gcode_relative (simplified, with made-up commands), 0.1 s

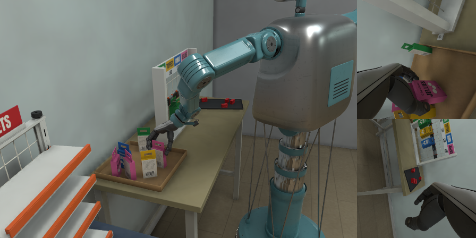R 358 -438 152, 44 -28 -85, 59 80 4, 24, tips 15 20 124, 15 74 126, 6 43 74. L 291 547 79, -18 47 -86, -93 -36 0, 61, tips 16 -10 124, 24 -87 125, 6 -85 125. Base. Camera -626 1159 703, 72 -57 -40, -63 -78 -4

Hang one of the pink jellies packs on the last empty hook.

T2 G91 G1 X0.0 Y0.0 Z0.0 A0.0 B0.0 C0.0 S53.6
T2 M100 (thumb) 0.0 -3.4 0.0
T2 M100 (index) 0.0 2.7 -0.3
T2 M100 (middle) 0.0 2.7 0.0
